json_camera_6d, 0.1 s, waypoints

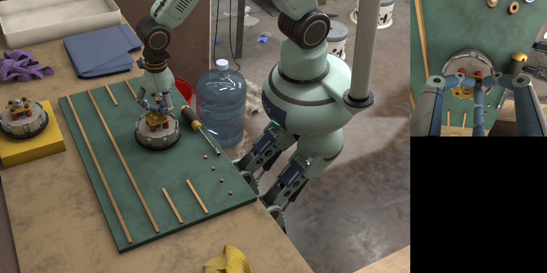R -132 -77 1333, 1 74 67, 99 -8 8, 15, tips 0 -15 133, 14 8 133, -13 7 132. Base. Camera 940, 0 -74 -67
{"arm": {"position": [-0.132, -0.077, 1.333], "rotation": [-0.113, -0.668, 0.736, 0.994, -0.080, 0.080], "gripper": 0.015, "thumb": [0.000, -0.015, 0.133], "index": [0.014, 0.008, 0.133], "middle": [-0.013, 0.007, 0.132]}, "base": [0.000, 0.000, 0.000]}

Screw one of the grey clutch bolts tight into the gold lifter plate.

{"arm": {"position": [-0.132, -0.077, 1.333], "rotation": [-0.147, -0.664, 0.733, 0.989, -0.102, 0.106], "gripper": 0.015, "thumb": [0.000, -0.015, 0.132], "index": [0.014, 0.008, 0.133], "middle": [-0.013, 0.007, 0.132]}, "base": [0.000, 0.000, 0.000]}
